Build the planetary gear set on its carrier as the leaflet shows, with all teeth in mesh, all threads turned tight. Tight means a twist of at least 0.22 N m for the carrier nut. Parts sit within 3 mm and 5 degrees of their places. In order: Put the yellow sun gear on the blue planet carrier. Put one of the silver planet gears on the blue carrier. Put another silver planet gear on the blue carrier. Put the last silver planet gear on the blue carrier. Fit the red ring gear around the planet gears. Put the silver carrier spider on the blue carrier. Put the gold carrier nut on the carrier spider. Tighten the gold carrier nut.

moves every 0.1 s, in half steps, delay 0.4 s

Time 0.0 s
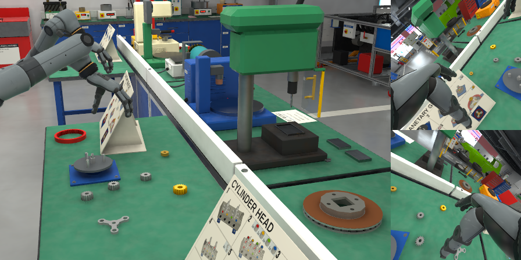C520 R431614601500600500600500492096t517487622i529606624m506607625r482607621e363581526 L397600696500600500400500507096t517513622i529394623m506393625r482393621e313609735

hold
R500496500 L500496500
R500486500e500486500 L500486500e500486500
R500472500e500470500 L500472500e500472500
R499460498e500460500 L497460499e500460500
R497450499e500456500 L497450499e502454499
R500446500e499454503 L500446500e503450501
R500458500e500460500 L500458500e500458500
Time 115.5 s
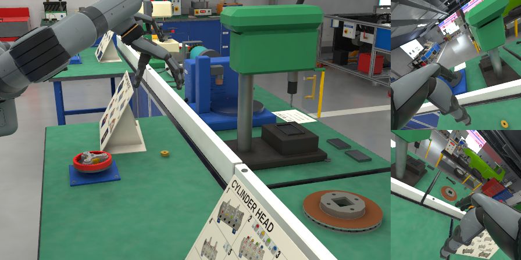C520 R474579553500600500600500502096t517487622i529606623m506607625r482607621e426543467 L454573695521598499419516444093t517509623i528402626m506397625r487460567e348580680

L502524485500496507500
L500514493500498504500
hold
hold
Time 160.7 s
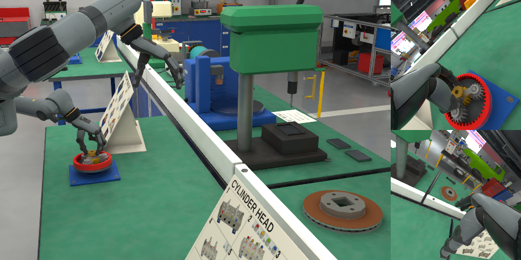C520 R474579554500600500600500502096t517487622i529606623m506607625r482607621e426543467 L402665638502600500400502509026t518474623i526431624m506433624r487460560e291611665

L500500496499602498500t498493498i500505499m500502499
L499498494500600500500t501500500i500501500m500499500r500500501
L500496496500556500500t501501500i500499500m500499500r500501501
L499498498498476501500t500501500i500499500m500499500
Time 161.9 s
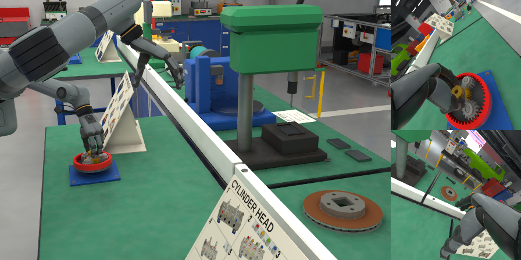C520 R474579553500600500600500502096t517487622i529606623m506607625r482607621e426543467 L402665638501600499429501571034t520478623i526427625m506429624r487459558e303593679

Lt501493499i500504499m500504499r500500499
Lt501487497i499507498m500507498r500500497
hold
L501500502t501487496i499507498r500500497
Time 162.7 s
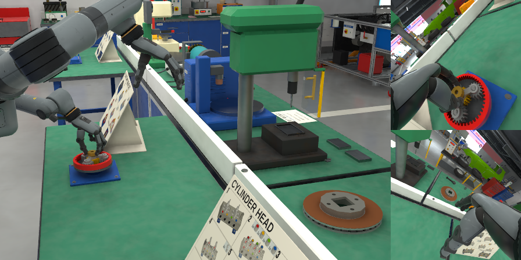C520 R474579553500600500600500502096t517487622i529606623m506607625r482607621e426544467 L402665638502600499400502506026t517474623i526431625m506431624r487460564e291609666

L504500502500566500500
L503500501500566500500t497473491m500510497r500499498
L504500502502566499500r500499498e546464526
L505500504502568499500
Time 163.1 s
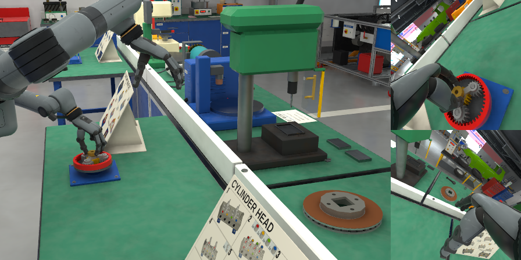C520 R474579553500600500600500502096t517487622i529606623m506607625r482607621e426544467 L402665638502600499403502524025t519473623i526431625m506432624r487460561e293603671

L505500504499568498500t493474490i499514496r500499499
L503498498499546498500
L502498496500520500500
L499500494
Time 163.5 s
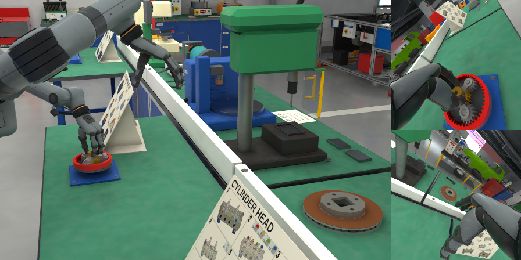C520 R474579553500600500600500502096t517487622i529606623m506607625r482607621e426543467 L402665637501600499425502566024t523473623i525433625m506432624r487459558e303591679

Lt503474491i499518495m500507497r500499499
L497500495500504500500
L499500494500526500500
L499500494501554502500
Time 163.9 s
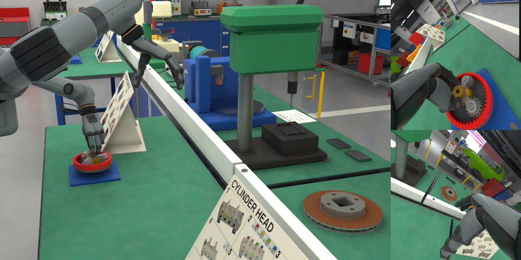C520 R474579554500600500600500502096t517487622i529606623m506607625r482607621e426543467 L403665638502600499451502587024t515472623i526430625m506435624r487458557e310591681

L498500492501570502500
L492502491501574502500
L490500492500552500500t506475491i499519494m500502499
L489500493t507473490i498522493m500504499
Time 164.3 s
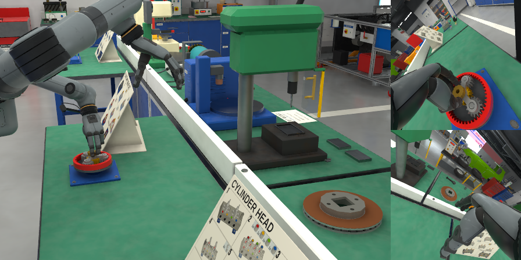C520 R474579554500600500600500502096t517487622i529606623m506607625r482607621e426543467 L403665638502600499454502589024t514472623i526430625m506435624r486457556e312592681

R493496500 L486500497501506502500
R494496501 Lt510474491m500503500
Lt509477493i499518495m500502500
L486502497499498503500t504490498i499508499m500501500
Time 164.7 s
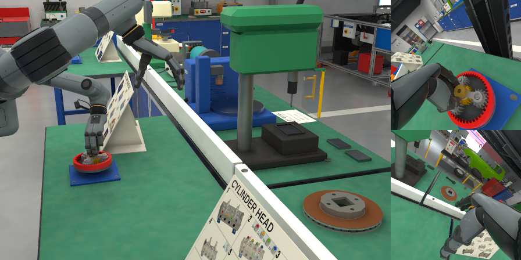C520 R475579553500600500600500502096t517487622i529606623m506607625r482607621e426543467 L404665637503600499502501600018t511469622i526431625m506439621r486457556e323595680

L484502496499492503500t499500500i500499500m500499500
L485504498499470503500t500501500
R495498499 L487504498498444504500t501501499i500498499m500498499
L490504499497428502500t502501500i500497500m500498500
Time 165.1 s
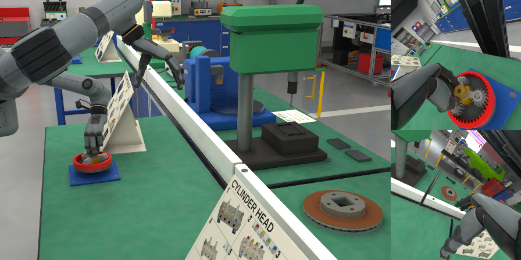C520 R475579554500600500600500502096t517487622i529606623m506607625r482607621e426543468 L404665637503600499504501600018t511470622i526431625m506440622r486457556e323595680

L493502500498426501500t503496499i500501500m500502499
L494502501498426501500t508499501i500505500m500496502r500503511
L496502500496426500500t508494500i500504499m500500501r500503510
R499500498 L496502498497450499500t507488498i500505498m500504499r500501506
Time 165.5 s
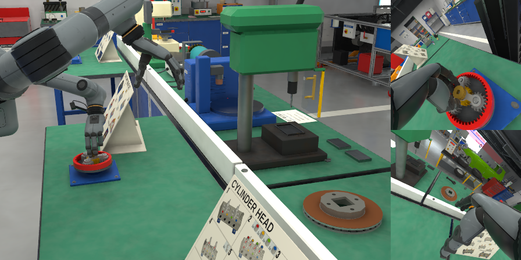C520 R474579554500600500600500502096t517487622i529606623m506607625r482607621e426543468 L403665637502600499480501598024t508474623i526430625m506437623r486457556e317594680

L498500497499480498500t502482496i500507498m500509497r500499498
L498500497r500500497
R502500499 Lt502483496r500500497
L500500496500502500500t503482495i500508498r500500497
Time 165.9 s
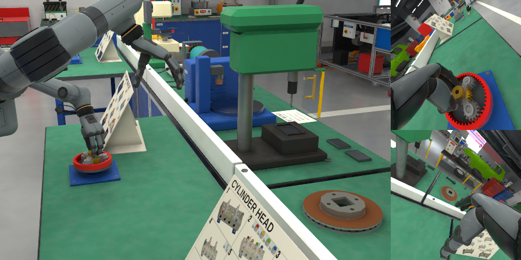C520 R474579554500600500600500503096t517487622i529606623m506607625r482607621e426543468 L403665638501600498431502573027t514475623i526431625m506433624r487460564e305591680

L501500497500520500500t504473491i499512497m500512495
L501498497500544500500t504472491m500513495r500500497
L500498496500558500500t504474492i499512497r500499497
L499496494500562500500i499513497
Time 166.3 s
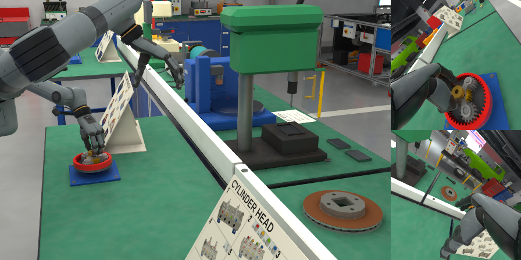C520 R474579554500600500600500503096t517487622i529606623m506607625r482607621e426543467 L402665638502600498425503566025t512474623i526431624m506434624r487460562e303591679

R499500498 L498496492500542500500t503473490i499514496
L492496491500518500500i499517496m500509496r500499499
Lt506475491i499517495
R493496500 L489498493
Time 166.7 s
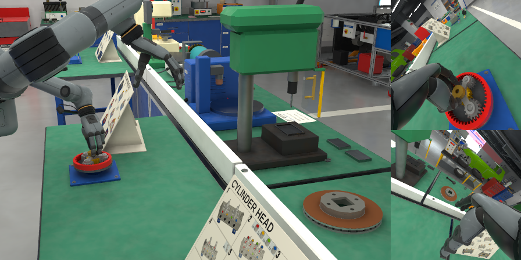C520 R474579554500600500600500502096t517487622i529606623m506607625r482607621e426543467 L403665638502600498446503584022t512472623i526431625m506436623r487459558e309591681

L487498494499500503500t511480494i499517495m500506498r500499500
hold
L496498498500500500500 B500500500
hold
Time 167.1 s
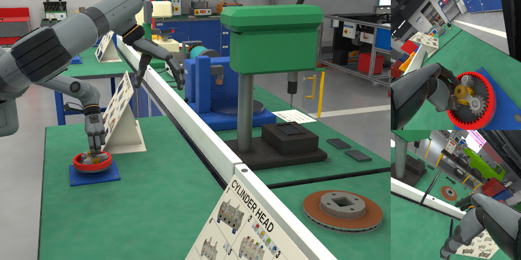C520 R475579553500600500600500502096t517487622i529606623m506607625r482607621e426543467 L404665638503600498464503593010t506464620i525432625m506443621r487458557e314592681

Lt512479493i498519494m500505498
hold
L497498499500500500500
Lm500502499
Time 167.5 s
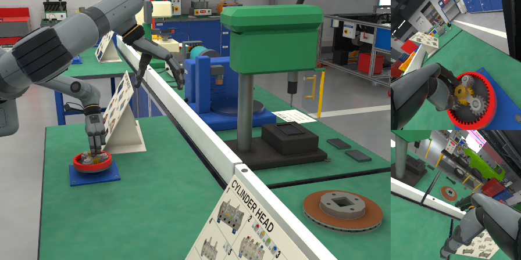C520 R475579554500600500600500502096t517487622i529606623m506607625r482607621e426543468 L405665638503600498464503593007t506463620i525433625m506446621r486457557e314593681

L495500499i498520494m500503499
hold
hold
L498500501500500500500
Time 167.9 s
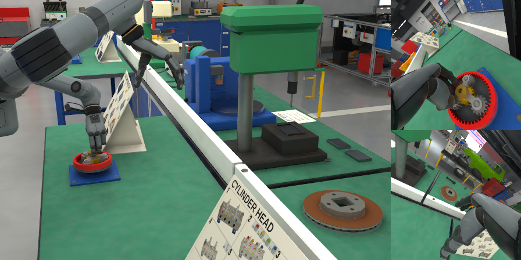C520 R474579554500600500600500502096t517487622i529606623m506607625r482607621e426543468 L405665638503600498464503593005t508462621i525433625m506448620r486457557e314593681

Lt510478492i498520493m500503498
L497500499
Lt510479491i499517494m500505498
R496498500 Li499514495
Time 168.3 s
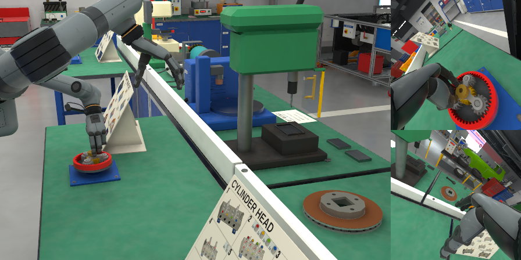C520 R474579554500600500600500502096t517487622i529606623m506607625r482607621e426543468 L406665638504600498464503593005t508462621i525434625m506449620r486457557e314593681

R495498503 Lt509482492
L486500504
L479500501499496503500t508490495i499509497m500502499r500501501
L470502497500490504500t505508500i500498499m500490502r500502505
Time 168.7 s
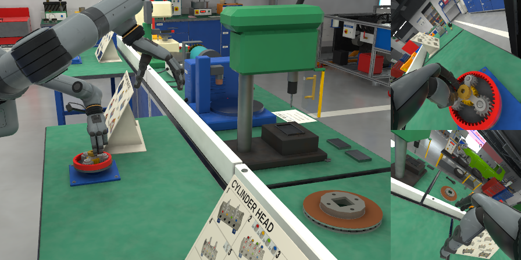C520 R475579553500600500600500502096t517487622i529606623m506607625r482607621e426543467 L407665637504600498464504593000t511456620i525439624m506446621r486457557e315593681

L468504498500462507500t503523502i501489500m500481503r500501507
L469506500497426507500t506524504i501491500m500484503r500500507e434492490
R488494500 L473510497496408505500t508520506i500499501m500496502r500501505e413534468
L481514495493402504500t511515506m500503500r500501504e414568449
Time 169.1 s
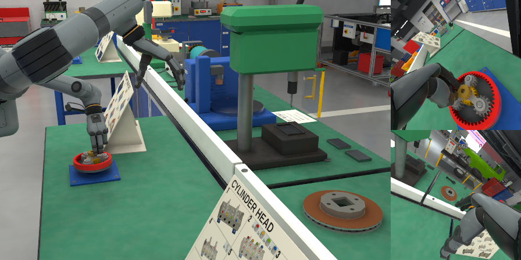C520 R475579553500600500600500502096t517487622i529606623m506607625r482607621e426543468 L407664638505600498462504593000t511456620i525439624m506445622r486457557e314593681

R500500500 L493516497494418501500t509510505e436572447
L504504502497456499500t503497501i500503499
L501502502500486500500t499486497i500505498m500505498r500500498
L500500500t497494498i500503499m500503499r500501500
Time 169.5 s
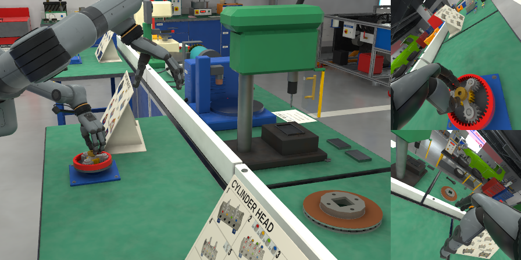C520 R473579554500600500600500502096t517487622i529606623m506607625r482607621e426543468 L402664638502600499419502558029t514475622i526430625m506430625r487459565e302594678

R497498499 Lt497496499m500503500
L499498503502510499500t497495499i500503500r500500501
R500500500 L499498503502532499500
L500500504502552499500t498494499m500504499
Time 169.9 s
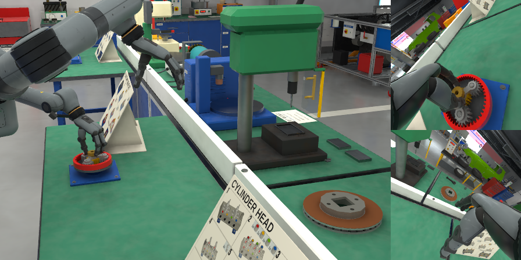C520 R474579553500600500600500502096t517487622i529606623m506607625r482607621e426543468 L402665638502600497405503532027t519476624i525432625m506432624r487459566e293603671

L500500504502560499500t499493499i500505499
R501500502 L501500502500552500500t500493499
L500498500500528500500t500492499i499507499m500502499
hold
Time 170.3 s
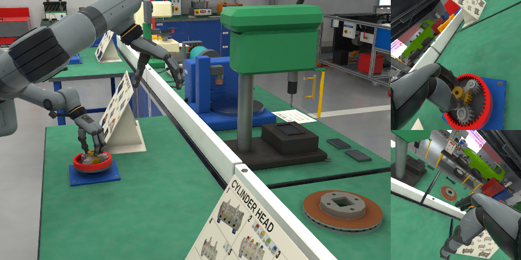C520 R474579553500600500600500502096t517487622i529606623m506607625r482607621e426543467 L402665638503600498412503547028t516476624i525431625m506433625r487460567e295600673

L497500499500502500500t501491498i499508498
hold
Lt502491498i499509497
L499500498498498501500t502495499i500505498m500496499
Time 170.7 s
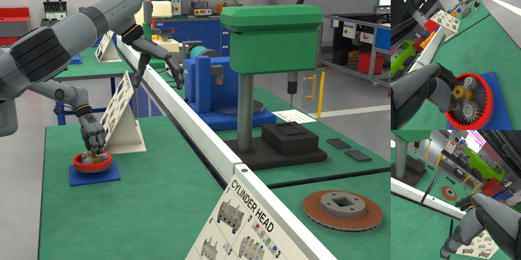C520 R474579553500600500600500502096t517487622i529606623m506607625r482607621e426543467 L403665638503600498430503571026t515475624i526431625m506435625r487460567e303593679

L500500496498496501500t502499499i500501498m500491499
L500500496500480500500t502500499i500500499m500490500
L498500497498446501500t503500499i500499499m500494501e460524480
L498500497497420502500t502497500m500501501
L498498497498406501500t500499500i500498500m500504500
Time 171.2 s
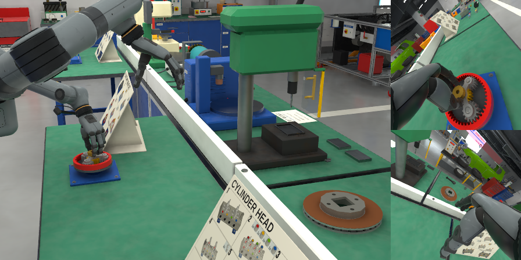C520 R474579553500600500600500502096t517487622i529606623m506607625r482607621e426543467 L403665638502600497430504571026t515475624i526431625m506434624r487460567e303593679

L502496499498400501500t500500501i500497501m500505500
R500500500 L502496503499428498500t500501500m500505500
Lm500505500
L503500501502494499500t500494499i500501500m500501499
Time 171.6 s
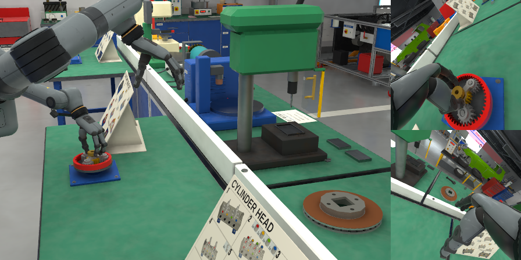C520 R474579553500600500600500502096t517487622i529606623m506607625r482607621e426544468 L402665638501600497409503542033t517477623i526430624m506426625r487460567e296599674

Lt501488497i500505499m500502498r500500497
Lt501488498
L500500500500502500500t501487497m500502499r500500497
L501500502502526499500t501482496i500505499m500506498r500500497
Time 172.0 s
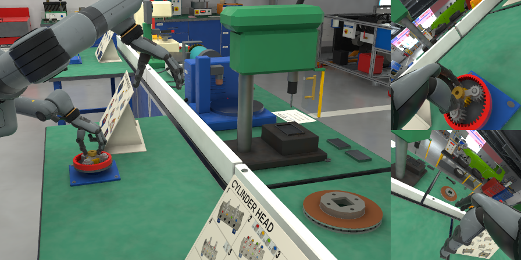C520 R474579553500600500600500502096t517487622i529606623m506607625r482607621e426544468 L402665638503600496400503493032t517478624i526427624m506431625r487460567e290614662

L501500502503558498500t502476493i499509498m500510497r500500497
L501500502503574498500t502474491i499511497m500511496r500500497
L503498501501576497500i499511497r500500497e542418559
L503498498501576497500i499512497
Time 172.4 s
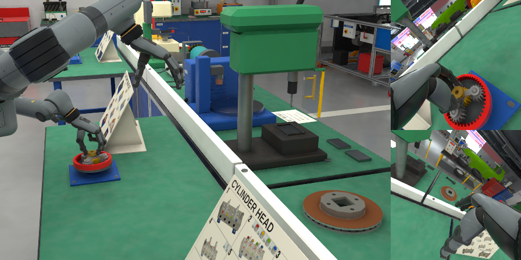C520 R474579554500600500600500502096t517487622i529606623m506607625r482607621e426544468 L402665638503600497400503492028t517475623i526430624m506432623r487460564e290614662

L502498496501576497500t497476492r500499497
L500498493502576499500t500477492i499514497m500508497
L498498489502578499500
L494498485500580500500t504477492i498519495m500505499r500499499
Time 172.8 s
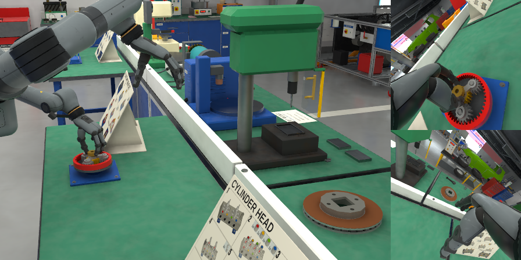C520 R474579554500600500600500502096t517487622i529606623m506607625r482607621e426543468 L402665638503600498409503541025t521472623i526430624m506433623r487460560e295598674

L491498485500580500500
L487498487500578500500t507477493i498520495r500499499
R495498499 L484498489502580499500
L482498490503580501500
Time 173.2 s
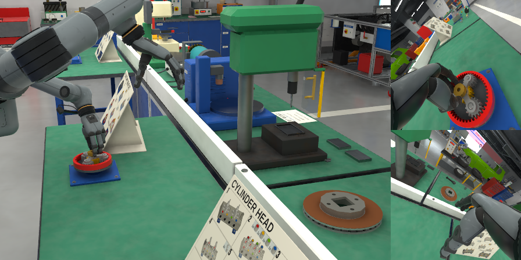C520 R475579554500600500600500502096t517487622i529606623m506607625r482607621e426543467 L404665639504600499439503579020t515470622i526428624m506439621r487459558e308591680

L482500492501578502500t507477491i498521494m500499501
L481500495501554502500t505476491i499516496m500501500
hold
hold
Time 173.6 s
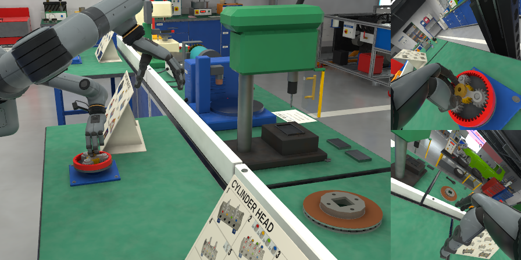C520 R475579554500600500600500502096t517487622i529606623m506607625r482607621e426543467 L405665638505600497501503600016t514468622i526429625m506444621r486457556e321595680

L479502501500504504500
L480502502
hold
L494498501500500500500
